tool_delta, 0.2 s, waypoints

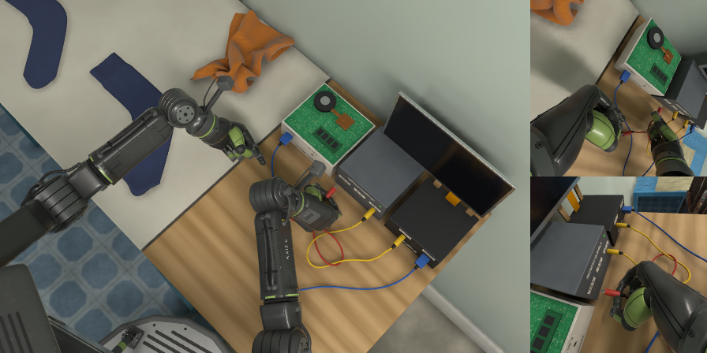R 142 1265 436, 25 74 63, 66 34 -67, 1, tips 18 34 106, 19 54 110, 6 45 62, -11 44 56, -22 42 50. L -7 1206 497, 67 36 -64, -18 -77 -62, 0, tips 21 -44 80, 17 -48 125, 6 -44 74, -10 -40 66, -22 -39 59. Base. Camera 1294, 0 93 36, 100 0 0

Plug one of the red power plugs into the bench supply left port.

R500500500500500500499t501509496i503486491m500500500r500500500l500500500 L500500500t500500500i500500500m500500500r500500500l501500500 B500500500
